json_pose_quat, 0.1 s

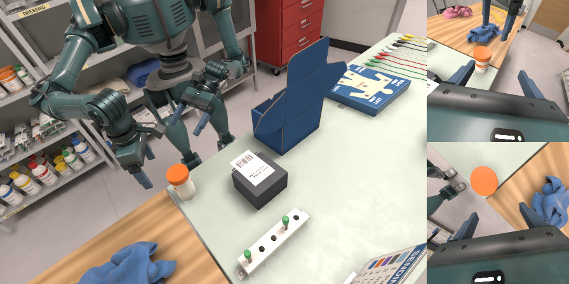R 545 -213 976, 1 0 -100, 97 -25 1, 90. L 436 -76 976, 44 -80 -41, -87 -49 0, 94. Base. Camera 991 -107 1414, -71 13 -70, 37 91 -20
{"right": {"position": [0.545, -0.213, 0.976], "rotation": [0.001, 0.791, 0.612, 0.003], "gripper": 0.090}, "left": {"position": [0.436, -0.076, 0.976], "rotation": [0.275, 0.725, -0.425, 0.467], "gripper": 0.094}, "base": [0.000, 0.000, 0.000]}

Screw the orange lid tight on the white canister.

{"right": {"position": [0.545, -0.211, 0.976], "rotation": [0.002, 0.790, 0.613, 0.002]}, "left": {"position": [0.436, -0.074, 0.976], "rotation": [0.276, 0.725, -0.424, 0.467]}, "base": [0.001, -0.009, -0.032]}
